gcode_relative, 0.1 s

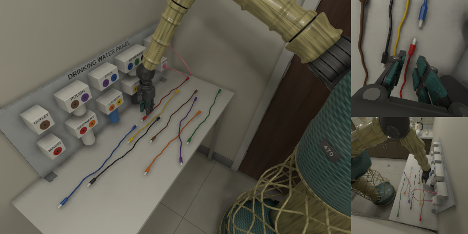R 637 -599 60, 4 3 -100, 69 -72 0, 26. Base. Camera 683 231 867, -17 -67 -72, -98 20 4

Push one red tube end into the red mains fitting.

G91 G1 X0.7 Y0.5 Z-11.3 A0.0 B0.0 C0.0 S26.2
